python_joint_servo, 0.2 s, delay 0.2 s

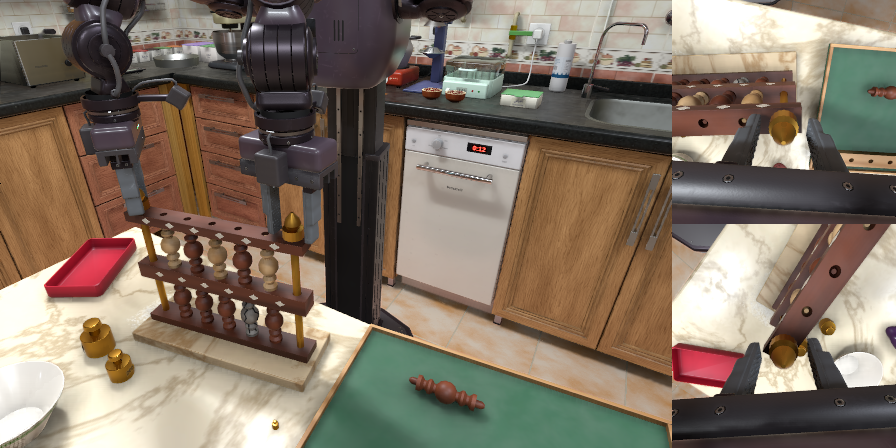R joints 108 26 -116 89 -73 16 24, 527 -132 244, 0 0 -100, 79 62 0, 46. L joints 117 21 -128 92 -62 23 -28, 525 124 243, 0 0 -100, 11 99 0, 46. Torso joints 801. Base. Camera 948 348 512, -82 -32 -48, -36 93 -1
right.servo_j([1.893, 0.462, -2.017, 1.562, -1.270, 0.285, 0.417])
right.gripper.move(0.046)
left.servo_j([2.034, 0.373, -2.229, 1.607, -1.076, 0.407, -0.487])
left.gripper.move(0.046)
torso.move(0.801)
base.move(0.000, 0.000, 0.000)

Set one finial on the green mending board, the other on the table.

right.servo_j([1.891, 0.461, -2.016, 1.561, -1.271, 0.286, 0.420])
right.gripper.move(0.006)
left.servo_j([2.034, 0.373, -2.228, 1.604, -1.078, 0.410, -0.481])
left.gripper.move(0.006)
